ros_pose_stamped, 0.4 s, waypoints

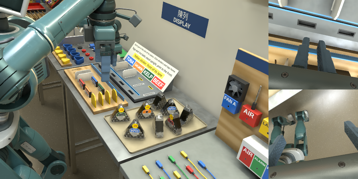R 324 -331 412, 0 0 -100, 0 -100 0, 110. L 487 343 107, 0 0 -100, 26 -97 0, 16. Base. Camera 229 -979 725, 25 83 -50, 97 -25 7
right_pose: {position: {x: 0.3241, y: -0.3305, z: 0.4123}, orientation: {x: -1.000, y: 0.000, z: 0.000, w: 0.001}}
right_gripper: {position: 0.1100}
left_pose: {position: {x: 0.4868, y: 0.3431, z: 0.1066}, orientation: {x: -0.991, y: -0.130, z: -0.002, w: 0.002}}
left_gripper: {position: 0.0160}
base: {forward: 0.0000, left: 0.0000, turn_left: 0.000}

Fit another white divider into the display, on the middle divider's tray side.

right_pose: {position: {x: 0.3242, y: -0.3306, z: 0.4124}, orientation: {x: -1.000, y: 0.000, z: 0.000, w: 0.000}}
left_pose: {position: {x: 0.3206, y: 0.3585, z: 0.0858}, orientation: {x: -0.991, y: -0.134, z: 0.001, w: 0.000}}
